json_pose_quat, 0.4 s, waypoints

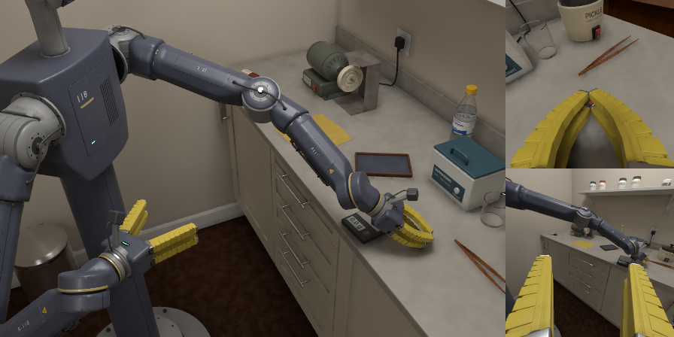R 393 -249 1132, 28 96 -7, 96 -28 -3, 110. L 940 58 902, 82 6 -58, 7 -100 -1, 0. Camera 824 -948 1854, -26 76 -60, 96 29 -5
{"right": {"position": [0.393, -0.249, 1.132], "rotation": [0.419, -0.591, -0.430, -0.539], "gripper": 0.110}, "left": {"position": [0.940, 0.058, 0.902], "rotation": [0.019, -0.887, -0.029, -0.460], "gripper": 0.000}}

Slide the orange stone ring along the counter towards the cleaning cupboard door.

{"left": {"position": [0.903, 0.020, 0.898], "rotation": [-0.049, -0.886, 0.101, -0.450]}}
